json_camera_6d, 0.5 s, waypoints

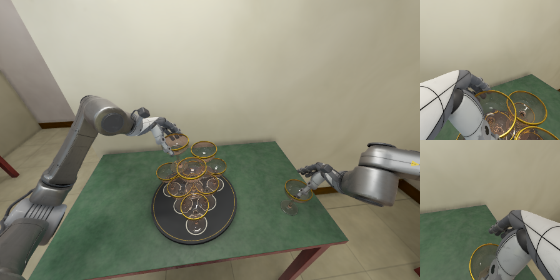R 338 155 608, -43 54 72, 51 -51 69, 104, tips 9 -10 133, 24 107 136, 6 113 136, -11 113 132. L -125 10 584, 56 68 48, -3 60 -80, 86, tips 11 -2 134, 26 -104 135, 7 -103 135, -11 -99 132. Base. Camera 660, 0 -80 -60
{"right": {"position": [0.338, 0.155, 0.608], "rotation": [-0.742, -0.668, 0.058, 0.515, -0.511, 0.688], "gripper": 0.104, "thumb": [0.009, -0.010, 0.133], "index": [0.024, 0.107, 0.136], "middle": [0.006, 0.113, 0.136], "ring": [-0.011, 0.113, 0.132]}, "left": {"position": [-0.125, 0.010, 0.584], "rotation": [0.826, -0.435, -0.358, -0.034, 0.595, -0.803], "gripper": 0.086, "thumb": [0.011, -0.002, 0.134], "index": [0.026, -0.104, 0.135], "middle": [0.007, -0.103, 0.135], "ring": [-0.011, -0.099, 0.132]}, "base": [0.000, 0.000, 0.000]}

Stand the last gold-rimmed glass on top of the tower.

{"right": {"position": [0.345, 0.162, 0.611], "rotation": [-0.732, -0.677, 0.071, 0.532, -0.503, 0.681], "gripper": 0.104, "thumb": [0.009, -0.011, 0.133], "index": [0.024, 0.112, 0.135], "middle": [0.006, 0.113, 0.136], "ring": [-0.011, 0.112, 0.132]}, "left": {"position": [-0.124, 0.017, 0.582], "rotation": [0.826, -0.429, -0.365, -0.046, 0.594, -0.803], "gripper": 0.071, "thumb": [0.009, -0.021, 0.134], "index": [0.024, -0.088, 0.136], "middle": [0.007, -0.099, 0.136], "ring": [-0.011, -0.099, 0.132]}, "base": [0.000, 0.000, 0.000]}
